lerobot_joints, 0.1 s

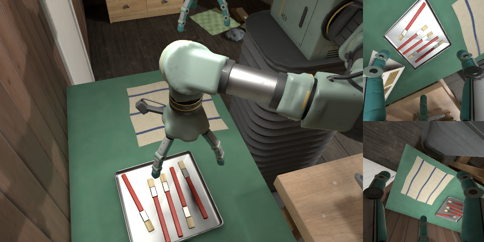R joints 104 22 -73 114 -117 132 138, 378 -60 295, 0 0 -100, 0 100 0, 142, tips 0 -82 147, 71 41 147, -71 41 147. L joints 113 52 -107 87 -113 112 -93, 524 359 224, 0 0 -100, 0 -100 0, 142, tips 0 82 147, 71 -41 147, -71 -41 147. Torso joints 375. Base. Camera 613 714 753, -14 -63 -76, -98 22 0
{"right_j1.pos": 104.1, "right_j2.pos": 22.3, "right_j3.pos": -72.8, "right_j4.pos": 114.2, "right_j5.pos": -116.6, "right_j6.pos": 131.9, "right_j7.pos": 138.5, "right_grip.pos": 100, "right_thumb_x.pos": 0.0, "right_thumb_y.pos": -81.8, "right_thumb_z.pos": 146.7, "right_index_x.pos": 70.7, "right_index_y.pos": 40.8, "right_index_z.pos": 146.7, "right_middle_x.pos": -70.7, "right_middle_y.pos": 40.8, "right_middle_z.pos": 146.7, "left_j1.pos": 113.1, "left_j2.pos": 52.0, "left_j3.pos": -107.5, "left_j4.pos": 87.4, "left_j5.pos": -112.5, "left_j6.pos": 111.6, "left_j7.pos": -92.9, "left_grip.pos": 100, "left_thumb_x.pos": 0.0, "left_thumb_y.pos": 82.0, "left_thumb_z.pos": 146.6, "left_index_x.pos": 71.1, "left_index_y.pos": -41.1, "left_index_z.pos": 146.5, "left_middle_x.pos": -71.1, "left_middle_y.pos": -41.1, "left_middle_z.pos": 146.5, "t1.pos": 374.9, "forward.pos": 0.0, "left.pos": 0.0, "turn_left.pos": 0.0}

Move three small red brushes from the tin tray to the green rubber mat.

{"right_j1.pos": 104.1, "right_j2.pos": 22.3, "right_j3.pos": -72.8, "right_j4.pos": 114.2, "right_j5.pos": -116.6, "right_j6.pos": 131.9, "right_j7.pos": 138.5, "right_grip.pos": 100, "right_thumb_x.pos": 0.0, "right_thumb_y.pos": -81.8, "right_thumb_z.pos": 146.7, "right_index_x.pos": 70.7, "right_index_y.pos": 40.8, "right_index_z.pos": 146.8, "right_middle_x.pos": -70.7, "right_middle_y.pos": 40.8, "right_middle_z.pos": 146.8, "left_j1.pos": 112.8, "left_j2.pos": 52.1, "left_j3.pos": -107.3, "left_j4.pos": 87.6, "left_j5.pos": -112.6, "left_j6.pos": 111.5, "left_j7.pos": -91.2, "left_grip.pos": 100, "left_thumb_x.pos": 0.0, "left_thumb_y.pos": 82.0, "left_thumb_z.pos": 146.6, "left_index_x.pos": 70.1, "left_index_y.pos": -40.6, "left_index_z.pos": 147.0, "left_middle_x.pos": -70.1, "left_middle_y.pos": -40.6, "left_middle_z.pos": 147.0, "t1.pos": 374.9, "forward.pos": 0.2, "left.pos": 0.1, "turn_left.pos": 0.0}
